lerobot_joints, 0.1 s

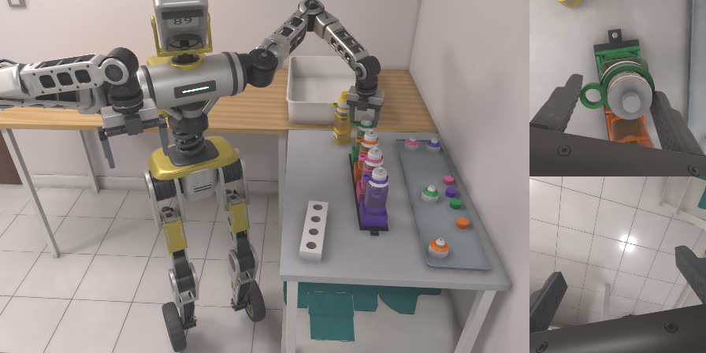R joints 132 52 -103 114 -58 99 -118, 348 -204 365, 0 0 -100, 0 100 0, 110. L joints 60 129 -80 120 -91 76 126, 138 559 171, -14 15 -98, 74 67 0, 69. Torso joints 474. Base. Camera 1237 -276 903, -75 32 -58, 40 92 -2
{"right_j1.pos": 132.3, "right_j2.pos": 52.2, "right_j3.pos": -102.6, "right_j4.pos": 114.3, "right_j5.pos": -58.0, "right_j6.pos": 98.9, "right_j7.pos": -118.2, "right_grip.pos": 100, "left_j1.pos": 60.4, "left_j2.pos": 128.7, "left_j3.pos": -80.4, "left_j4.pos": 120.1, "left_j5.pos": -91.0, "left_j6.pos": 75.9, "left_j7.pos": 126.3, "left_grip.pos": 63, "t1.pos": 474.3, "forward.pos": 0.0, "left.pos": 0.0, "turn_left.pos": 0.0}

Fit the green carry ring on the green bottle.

{"right_j1.pos": 132.3, "right_j2.pos": 52.1, "right_j3.pos": -102.6, "right_j4.pos": 114.2, "right_j5.pos": -58.0, "right_j6.pos": 99.0, "right_j7.pos": -118.2, "right_grip.pos": 100, "left_j1.pos": 60.3, "left_j2.pos": 128.7, "left_j3.pos": -80.5, "left_j4.pos": 120.1, "left_j5.pos": -91.1, "left_j6.pos": 75.8, "left_j7.pos": 126.4, "left_grip.pos": 74, "t1.pos": 474.2, "forward.pos": 0.0, "left.pos": 0.0, "turn_left.pos": 0.0}
